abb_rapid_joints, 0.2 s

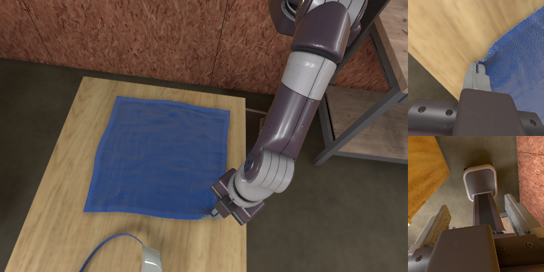R joints -35 16 -1 114 0 52 35, 349 13 1246, 0 0 -100, 0 -100 0, 94. L joints 80 67 1 60 13 45 -37, 189 742 1034, 17 9 -98, 78 -63 8, 3. Torso joints 889. Camera 268 916 1635, -1 -51 -86, -98 -17 12
T_ROB_R: MoveAbsJ [-34.6,15.9,-1.3,113.6,0.0,51.9,34.6], vmax, fine, tool0;
T_ROB_R: g_MoveTo 94.0;
T_ROB_L: MoveAbsJ [80.4,67.4,1.2,60.3,12.6,44.9,-37.3], vmax, fine, tool0;
T_ROB_L: g_MoveTo 2.5;
Set_torso [888.6];

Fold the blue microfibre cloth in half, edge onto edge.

T_ROB_R: MoveAbsJ [-34.4,15.8,-1.3,113.6,0.1,52.0,34.3], vmax, fine, tool0;
T_ROB_L: MoveAbsJ [77.6,63.4,1.3,63.5,9.3,46.5,-32.7], vmax, fine, tool0;
T_ROB_L: g_MoveTo 0.3;
